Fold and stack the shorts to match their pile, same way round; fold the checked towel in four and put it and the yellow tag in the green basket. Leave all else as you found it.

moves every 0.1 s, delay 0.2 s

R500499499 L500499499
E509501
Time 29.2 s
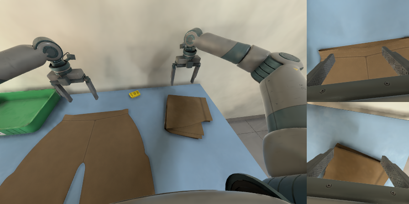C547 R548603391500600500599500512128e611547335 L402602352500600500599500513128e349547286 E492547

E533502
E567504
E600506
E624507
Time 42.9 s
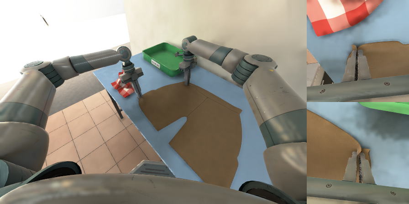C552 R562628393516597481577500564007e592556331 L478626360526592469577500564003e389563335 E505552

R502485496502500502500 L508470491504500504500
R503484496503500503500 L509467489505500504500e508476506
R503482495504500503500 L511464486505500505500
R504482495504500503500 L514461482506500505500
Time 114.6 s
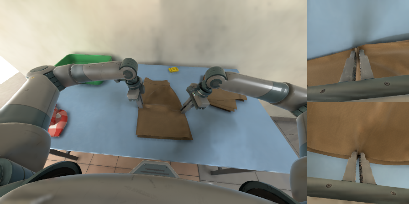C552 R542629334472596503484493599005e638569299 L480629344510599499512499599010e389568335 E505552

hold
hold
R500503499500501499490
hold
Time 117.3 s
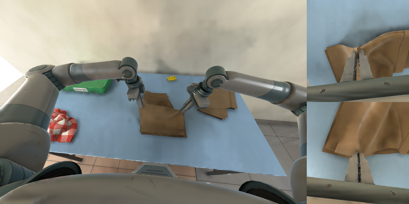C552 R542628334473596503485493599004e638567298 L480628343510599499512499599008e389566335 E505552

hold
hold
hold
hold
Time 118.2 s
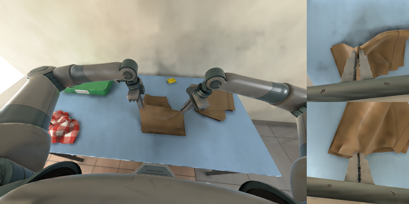C552 R542630334473596503485493599004e638569298 L480630343510599499512499599008e389569335 E505552

R499480498499508499500 L499480500
R499478498498509498500 L500479500500502500500
R499476497497510498500 L500477500500502500500
R499474497497510498500 L500475500500503500500
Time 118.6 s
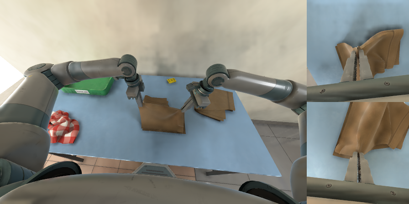C552 R542625333474596504492494600004e638567299 L480625344510599498514500599008e389566335 E505552

R499472497498511498500 L499472501500503500500
R499470497498512498500 L500471501500503500500
R500469498497513498500 L500469502500503500500
R500468498497513498500 L500468502499503500500
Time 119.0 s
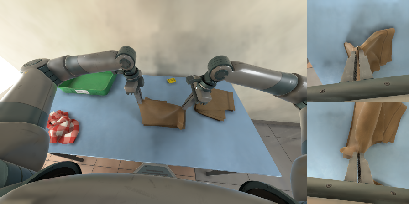C552 R542617333477597504504497600004e637562302 L480617344510599498517500599008e390561336 E505552

R500465498498510499500 L500465503500503500500
R499462498499507499500 L500462504500503500500
R499460498500505499500 L500459504500504500500
R499459498500504499500 L500459505500504500500
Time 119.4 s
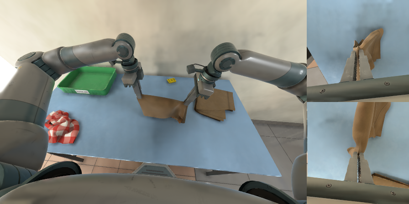C552 R542606332479598504519500598004e635555304 L480606345510599497520500598008e390555337 E505552

R499460498500504500500e497474503 L501460506500504500500e506468502
R499463499499505500500 L501463509500505500500e503463500
R499468500499508499500 L503468514500507500500e506468501
R499474501499511499500 L504473520500511500500
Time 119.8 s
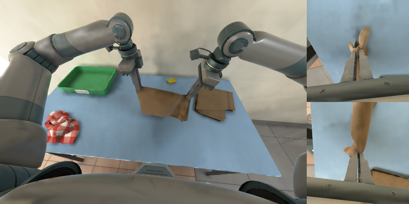C552 R542592332480598505524500597004e634547306 L481593347511599497525500597008e392547338 E505552

R498479504500514498500 L507479530500514500500
R498483507500515498500 L510482539500515500500
R497487509500516498500 L513487544501516500500
R497491509499516498500 L513492544501516500500e529490510
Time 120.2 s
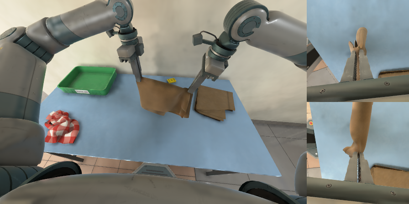C552 R541583333481598507535500594004e632539307 L482583354510599495535501594008e395538339 E505552

R496495508499516499500 L513496542501516500500e528485508
R495497508500516499500 L513497540501516500500
R494498508500516500500 L514498538501516500500
R493499509500516500500 L515499537502516500500
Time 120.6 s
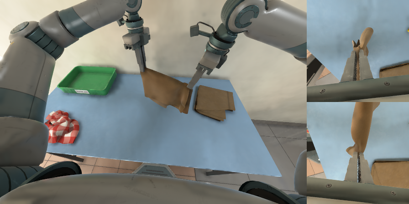C552 R540579336485598509552500585004e629535309 L487580369509599493552501585008e404534342 E505552

R493499509500516500500 L515499536502516500500
R493499510501516500500 L515499534501516500500
R492498509501515500500 L514499533501515500500
R492498509500515500500 L515499531501515500500
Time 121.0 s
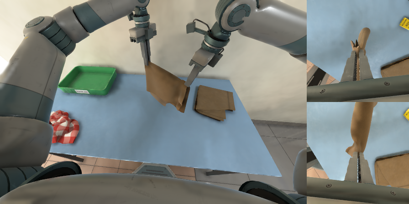C552 R538579340487599511567500574004e626534311 L492579382508599492568501574008e416533345 E505552

R492499510500514500500 L515499530502514500500
R492499511500514499500 L515498528502514500500
R492499510501513497500 L515498527502513498500
R492498510502513495500 L515498526503512496500
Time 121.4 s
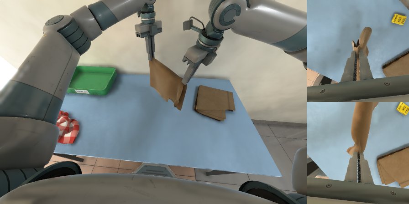C552 R536579343489598514578500562004e623532314 L497580392507599490578501562007e429532347 E505552

R493498510503512493500 L515499524504511493500
R493498510503511492500 L514499522505511492500
R494498510502510492500 L514499520505511492500
R494499510502510492500 L513498519505510493500
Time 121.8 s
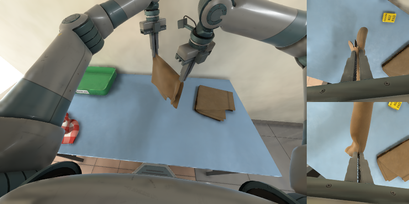C552 R533579347496599516588495548004e616529317 L503579403509599491588496548007e440532347 E505552

R495499509502509492500e477485509 L513499517504509493500
R496499508502508493500e480481506 L512498515504508494500
R496498506502507494500e482481504 L510499512503507495500
R497498505502506495500e485484503 L508498509503505496500
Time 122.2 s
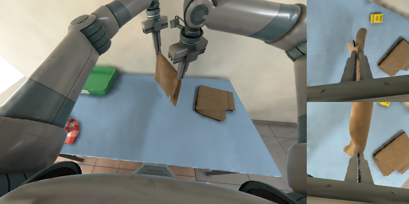C552 R531579351508598519592486537004e608525321 L508579410517598494592486537007e447532347 E505552

Re489490502 L505499505502503497500
R499498501
hold
hold
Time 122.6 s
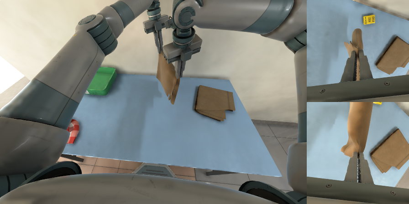C552 R530579354515597520593480530004e603519322 L511580414522597495593481530007e452532346 E505552

hold
hold
R499499498
hold
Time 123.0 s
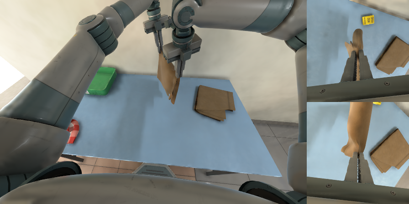C552 R530579354515597520593479530004e603518322 L512580415522597495593480530007e452532346 E505552

hold
hold
hold
hold
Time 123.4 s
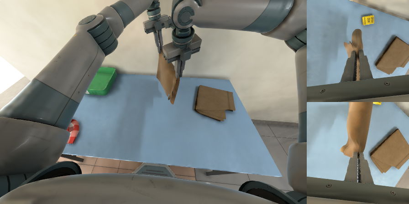C552 R530579354515597520593479530004e602518322 L512580415522597495593480530007e452532346 E505552

hold
hold
hold
hold
B501499498
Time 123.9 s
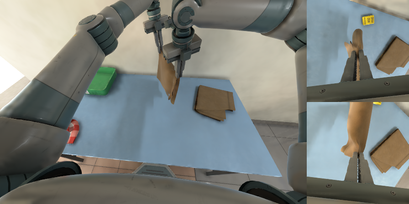C552 R530579354515597520593479530004e602518322 L512580415522597495593480530007e452532346 E505552

B504497489
B510493476
B515488463
B520484452
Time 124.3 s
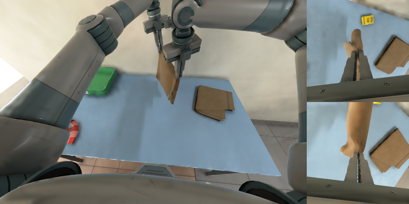C552 R530579354515597520593479530004e603518323 L512579415523597495593480530007e453532347 E505552

B524481441
B528478432
R501498497500501500500 B529476426
B530475423
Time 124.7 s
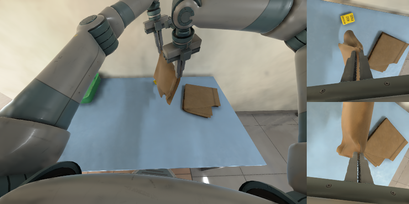C552 R531579354515597520593479530004e603519322 L512580415523597495593480530007e453532346 E505552

B530475422
B530475423
B529476427
B527479433
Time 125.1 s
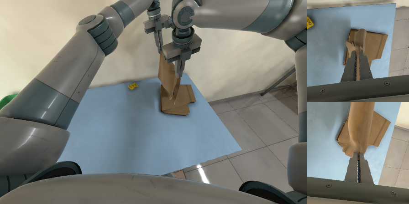C552 R530579354515597520593479529004e603518322 L512580414523597495593480530007e452532346 E505552

B523482442
B519485452
B514488464
B509493477
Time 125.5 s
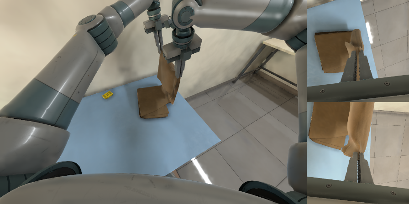C552 R530579354515597520593480529004e602518322 L512580414522597495593480530007e451532346 E505552

B504497490
hold
hold
hold
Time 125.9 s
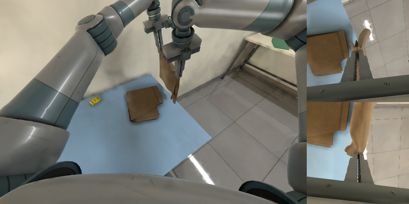C552 R530579354515597520593480529004e601518322 L511580414522597495593480530007e451532346 E505552

hold
hold
R500499499 L500499498500500500500
hold
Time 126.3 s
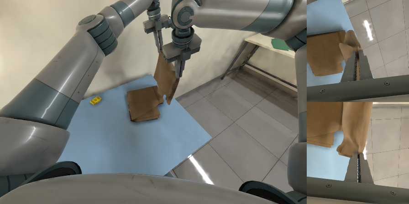C552 R530579354516597520593479529004e603518323 L512580415523597495593480530007e453532347 E505552

hold
L498498497
hold
hold
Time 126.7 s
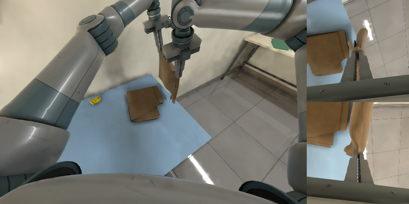C552 R530579354515597520593479529004e602518322 L512580415523597495593480530007e453532346 E505552

hold
hold
hold
hold
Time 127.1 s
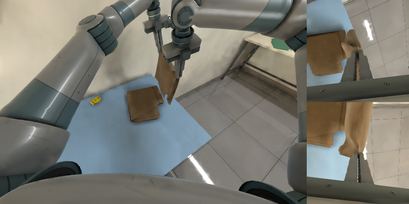C552 R530579354515597520593479529004e602518322 L512580415523597495593480530007e452532346 E505552

hold
hold
hold
hold
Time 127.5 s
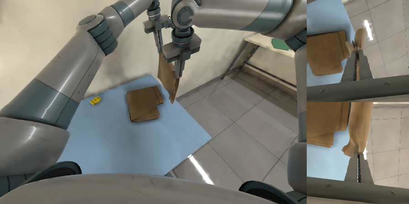C552 R530579354515597520593479529004e602518322 L512580414523597495593480530007e452532346 E505552

hold
hold
hold
hold
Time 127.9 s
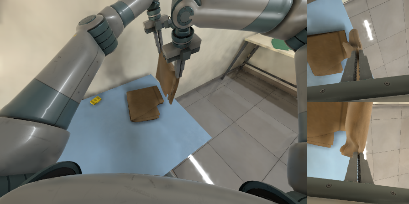C552 R530579354515597520593479529004e602518322 L512580414523597495593480530007e452532346 E505552

hold
hold
hold
hold
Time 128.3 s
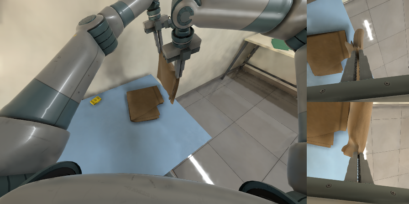C552 R530579354515597520593479529004e602518322 L512580414523597495593480530007e452532346 E505552

hold
hold
hold
hold
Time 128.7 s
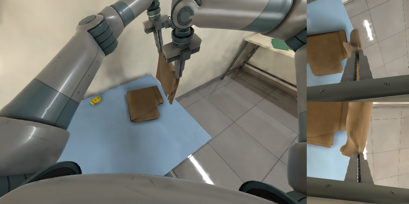C552 R530579354515597520593479529004e602518322 L512580414523597495593480530007e452532346 E505552

hold
hold
hold
hold
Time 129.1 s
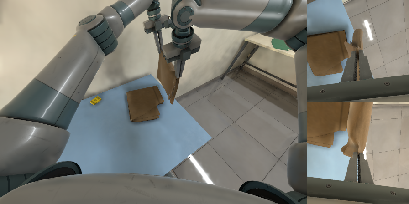C552 R530579354515597520593479529004e602518322 L512580414523597495593480530007e452532346 E505552

hold
hold
hold
hold
